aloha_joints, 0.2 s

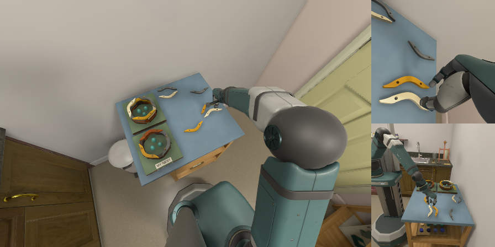R joints -63 39 99 6 -3, 333 559 86, 3 -2 -100, 41 91 -1, 15, tips 15 26 125, 15 68 126, 6 44 74. Torso joints 608. Base. Head 62 63. Camera -29 229 740, 21 40 -89, 88 -47 0
[-1.097, 0.679, 1.722, 0.099, -0.060, 0.15, 0.015, 0.026, 0.125, 0.015, 0.068, 0.126, 0.006, 0.044, 0.074, 0.608, 0.000, 0.000, 0.000, 1.083, 1.100]

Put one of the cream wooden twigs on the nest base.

[-1.098, 0.676, 1.725, 0.097, -0.060, 0.15, 0.015, 0.026, 0.125, 0.015, 0.068, 0.126, 0.006, 0.044, 0.074, 0.608, 0.013, 0.000, 0.003, 1.083, 1.099]
